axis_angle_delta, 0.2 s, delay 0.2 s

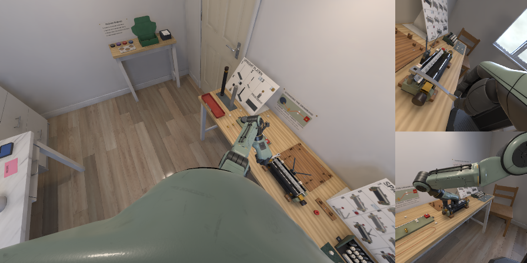R 510 -319 127, -9 -9 -99, -86 -49 12, 0, tips 20 47 148, 30 66 150, 9 65 149, -14 51 67. Base. Camera 100 9 1001, 54 8 -84, 15 -99 0

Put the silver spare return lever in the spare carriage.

position: -0.1 0.0 -1.4; rotation: -0.54 0.30 0.79 2.6; thumb: 0.3 2.4 -1.0; index: -0.2 -1.2 -0.5; middle: -0.1 -1.1 -0.6; ring: 0.0 0.0 0.0
base: 0.0 0.0 0.0
